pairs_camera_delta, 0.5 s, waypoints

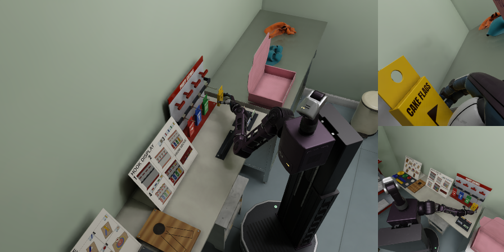R 206 -176 2017, -85 -15 51, 46 -69 57, 50, tips 13 9 104, 20 72 105, 5 72 105, -9 36 47, -19 36 42. Base. Camera 1527, -6 -66 -75

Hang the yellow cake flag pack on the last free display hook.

position x=-10 y=-4 z=+4 rotation rx=+0.1 ry=+0.2 rz=-0.1 grip=-14 thumb thumb_x=+1 thumb_y=+16 thumb_z=-1 index index_x=-1 index_y=-8 index_z=+0 middle middle_x=+0 middle_y=-8 middle_z=-1 ring ring_x=+0 ring_y=+0 ring_z=+0 little little_x=+0 little_y=+0 little_z=+0 | base forward=+0 left=+0 turn_left=+0.0
